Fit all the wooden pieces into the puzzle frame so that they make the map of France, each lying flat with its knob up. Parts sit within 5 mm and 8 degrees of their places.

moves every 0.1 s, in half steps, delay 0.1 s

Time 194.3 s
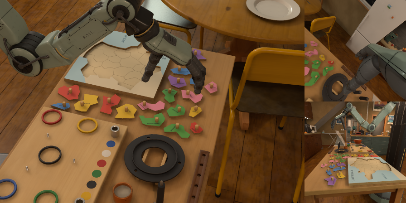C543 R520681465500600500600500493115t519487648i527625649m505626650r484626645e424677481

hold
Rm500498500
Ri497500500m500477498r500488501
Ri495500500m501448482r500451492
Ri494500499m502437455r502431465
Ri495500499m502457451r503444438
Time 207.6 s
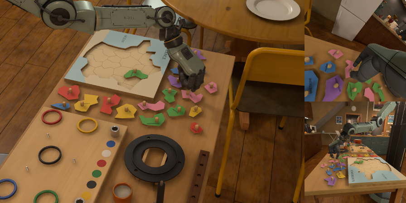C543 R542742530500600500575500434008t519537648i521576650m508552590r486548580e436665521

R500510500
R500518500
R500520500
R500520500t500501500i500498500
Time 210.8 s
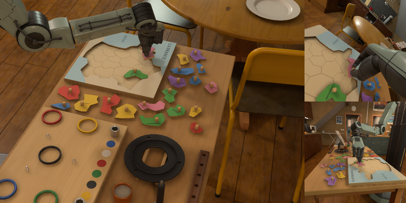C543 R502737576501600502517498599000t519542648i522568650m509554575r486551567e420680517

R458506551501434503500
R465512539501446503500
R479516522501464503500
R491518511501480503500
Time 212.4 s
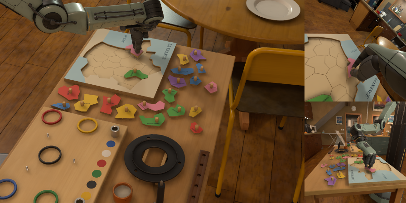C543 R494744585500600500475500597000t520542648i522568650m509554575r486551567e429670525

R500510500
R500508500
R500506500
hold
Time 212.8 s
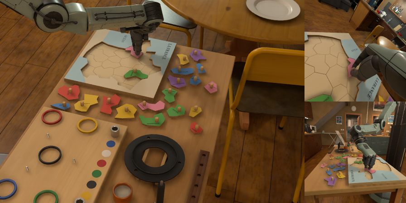C543 R494746585500600500475500597000t520542648i522568650m509554575r486551567e429670525

hold
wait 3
R500500500500498500500t501504499i500496499
R498500499500496500500t501500500i500499500
R498500499500496500500t500499500i500501500
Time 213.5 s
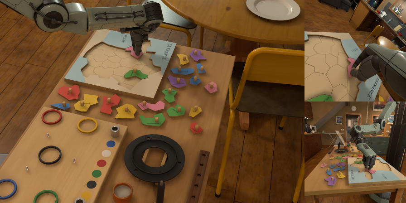C543 R494746585500600500474500597000t519542648i522569650m509554575r486551567e430670525

R500500500
Rt500499500i500501500
Rt500499500i500501500
Rt500496500i499504500
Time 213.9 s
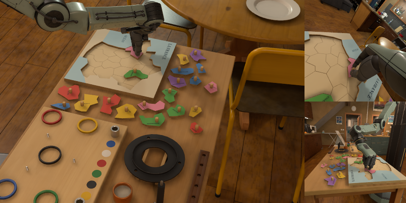C543 R494746585500600500473500596003t519540648i522570650m509554575r486551567e430669525

Rt500497500i499503500
Ri499504500m500499505r500498505
R500498500r500499506
R500486500m499499509r500499506
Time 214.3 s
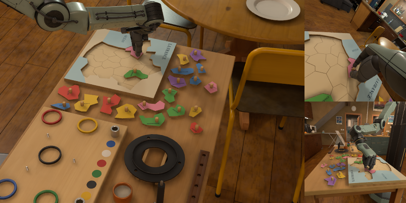C543 R494746585500600500473500596007t519537648i521575650m509553578r486550570e430669525

R501472498500502500500m499500506r500499507
R513462487500510500500t500499501m500500503r500499506
R527460472500522500500m500500503r500499504
R552472448500534500500m500499504r500500502
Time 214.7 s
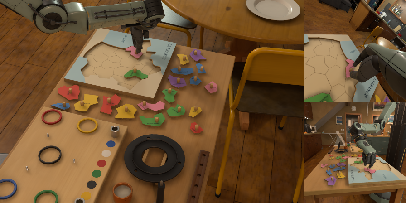C543 R496739583500600500478500598008t519537649i521576650m508552585r486549578e428672523

R574488426500544500500m500500503r500500501
R586496415500548500500m500501502
R588498411500550500500
R586500415500548500500
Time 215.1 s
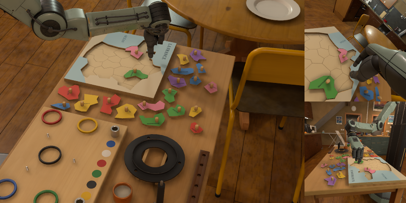C543 R513736567500600500512500599008t519536649i521576650m508552589r486549579e432671514

R581502422498546499500m500500501
R569504433498540499500
R557508444499532497500
R539518461499524497500
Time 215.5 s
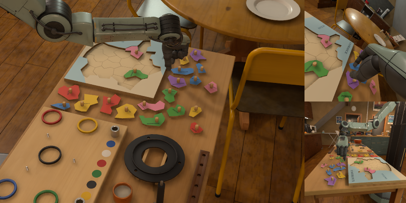C543 R530737550499600500544500590009t519536649i521576650m508552590r486549579e438666508

R523522479498518499500
R508522491
R501516498499502497500
hold
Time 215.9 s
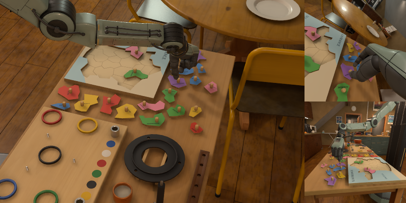C543 R534742546499600500553500585009t519536649i521576650m508552590r486549579e439665507

R500502500
hold
hold
hold
R500508500
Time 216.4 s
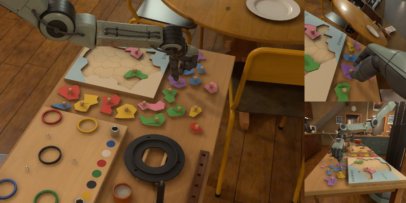C543 R534742546500600500553500585009t519536649i521576650m508552590r486549579e439665507

R500518500
R500520500
R500518500t500503500i500498500
R500514500t500506500i500495500
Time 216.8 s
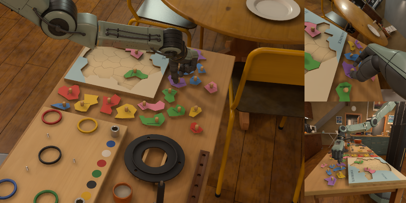C543 R534746546500600500553500585008t519537649i521575650m508552590r486549579e441663508

R500510500t500506500
Rt500506500i501495500
Rt500506500i501495500
Rt500502499i500498499
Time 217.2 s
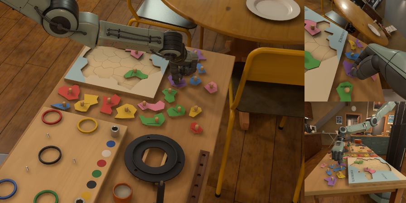C543 R534747546500600500553500585000t519543650i522571651m508552590r486549579e441662508

Rt501506498i501495498m500500498r500500499
R500500500t501509497i501491497m500499496r500500496
R500488500t501511497i502490497
R500476500500502500500i502489497m500500496r500500496
R500470500500510500500m500500496r500500497
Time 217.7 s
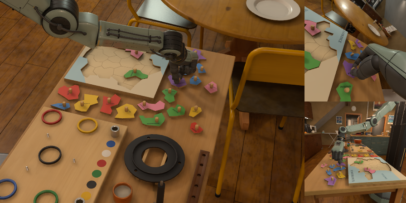C543 R534746546500600500553500585000t519544649i522570650m508552586r486549576e440664508

R496468502502520501500m500500496r500500497
R489468502502528501500m500500496r500501497
R483468504501534498500
R478470505501538498500m500500496r500501497
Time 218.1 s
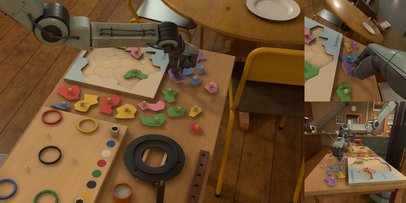C543 R533739546500600501567499574000t519544649i522569650m508552581r486549572e429674508

R466476509500540500500
R457484511500544500500m500501497r500501497
R451492514501550498500
R446496513500552500500
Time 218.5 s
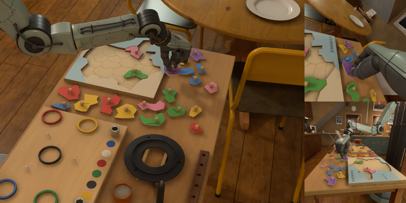C543 R525734548502600502588498548000t519544649i522569650m508553577r486551568e414685510

R444500514500552500500
R445500515500554500500
R445500515499554502500t502511496m500501499r500501500
R445502515497554501500
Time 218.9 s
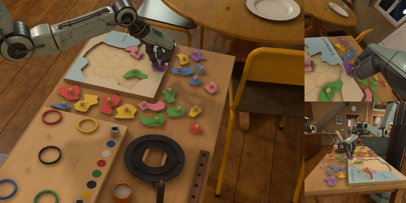C543 R512733551503600502600497509000t519544649i522569650m508553576r486551568e400690513

R443502515497556501500
R440502516499558502500
R438502519499560502500
R436504518499562502500
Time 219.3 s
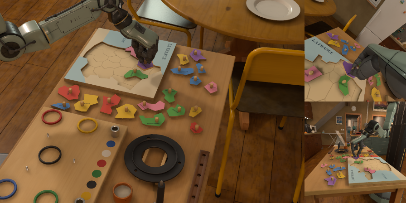C543 R499733554503600501594497465000t520544648i522570650m508554576r486552568e394692517

R433506519499564502500
R436510518499564502500
R447516516498558503500
R459526512500548504500
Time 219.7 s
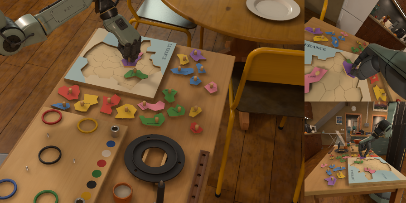C543 R485735558505600499567497426000t520544648i522570650m508554576r486552568e394690524

R476528508500536504500
R491526503499524502500
R496520502499512502500
R497518501501504503500
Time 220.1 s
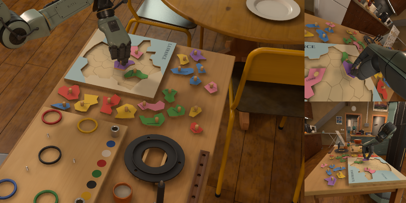C543 R481740559504600498546497411000t520544648i522570650m508554576r486552568e397688528

hold
hold
R500500500
hold
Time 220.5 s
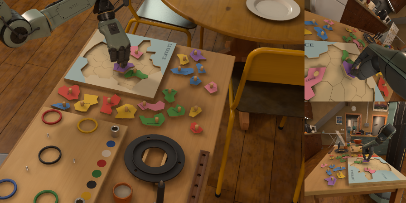C543 R480742559503600499546498411000t520544648i522570650m508554576r486552568e397688528

hold
R499504502494500498500
R498506503491498496500
R498508503492498497500
R500510500t503510497
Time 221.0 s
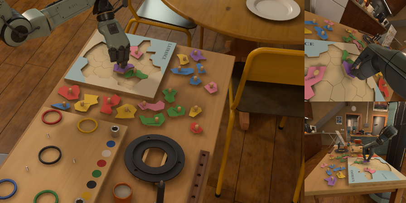C543 R480743560504600493546492412000t520544648i522570650m508554576r486552568e397688529

R500510500
R500510500
R500508500
R500506500
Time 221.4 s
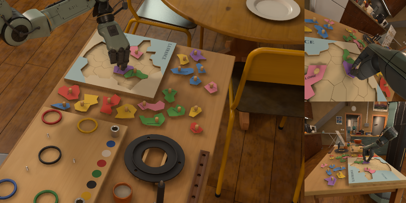C543 R480746560504600493546492412000t520544649i522570650m508554576r486552568e397687530

hold
hold
hold
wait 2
R501502498500496500500t501505499i501495498
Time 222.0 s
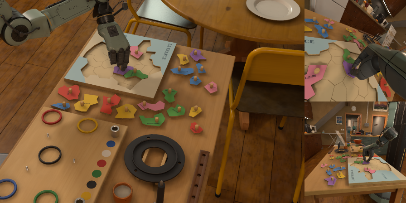C543 R480746560504600493546492412000t520544649i522570650m508554576r486552568e397687529

R499500497500494500500t500499500i500499500
R499500497500496500500i500501500
hold
Rt500500499i500501500
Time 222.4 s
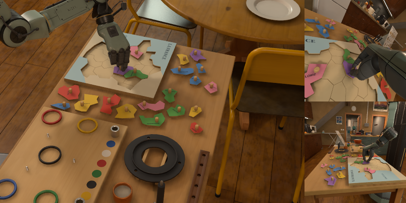C543 R480746559504600493549492413001t520542649i522571651m508554576r486552568e396688529

Rt500499500i500502500
Rt500495500i499505500m500500501r500500501
Rt500494500m500500502r500498505
Rt500494500m500499508r500497508
Rt499496500m500499505r500497508
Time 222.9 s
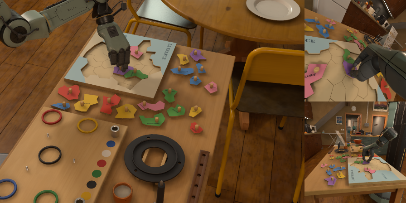C543 R480746559504600493549492413008t520537648i521576651m508554577r486550571e396688529

R500488500m500499508r500499506
R501474498m500500506r500500504
R504464483503500502500t500501500m500500506
R506460461505500503500
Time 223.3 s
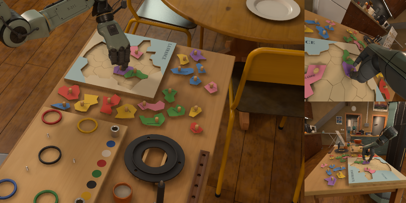C543 R480742559504600494549493413011t519535648i521576651m508552587r486548579e396689527

R512470427507502504500
R516484398508502505500t500501500
R516496382507502504500
R517500380
